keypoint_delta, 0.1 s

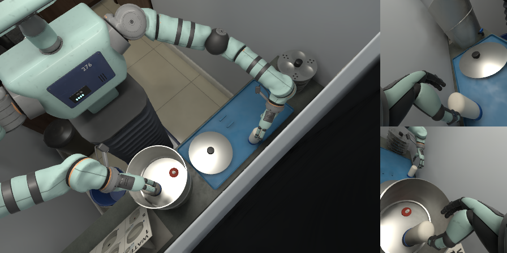R -194 657 69, 1 100 0, 97 -1 -22, 54, tips 13 6 104, 18 72 106, 3 72 105. L 227 836 307, -1 100 -1, 36 1 93, 60, tips 13 -3 105, 18 -76 106, 3 -76 105. Base. Camera 989, -7 93 36, 100 7 0

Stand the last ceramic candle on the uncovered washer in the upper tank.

R500500500495500501504500499t500500500i500500500m500500500 L502501500503499505499499497t500500500i500500500m500500500 B500500500
